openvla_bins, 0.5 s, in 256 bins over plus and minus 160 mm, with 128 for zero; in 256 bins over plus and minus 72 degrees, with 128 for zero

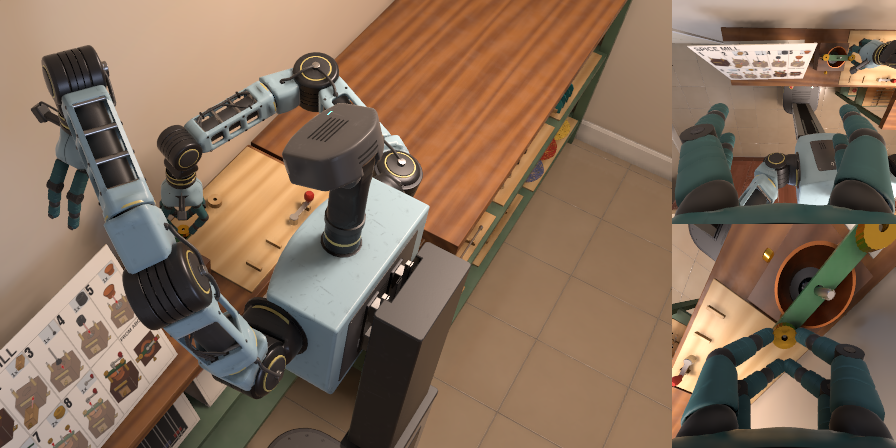R -321 -3 1825, -10 65 76, -99 4 -16, 18, tips 19 -16 130, 19 18 131, -19 5 127, -19 -5 126. L -365 -53 1308, -9 65 76, 51 -62 59, 112, tips 19 66 131, 19 -66 131, -19 -66 131, -19 66 131. Base. Camera 1572, 9 -65 -76

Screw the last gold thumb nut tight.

139 134 125 118 194 204 6 128 126 129 128 129 129 128 130 129 128 127 129 128 128 128 128 128 128 255 128 128 128 128 128 128 128 128 128 128 128 128 128 128 128
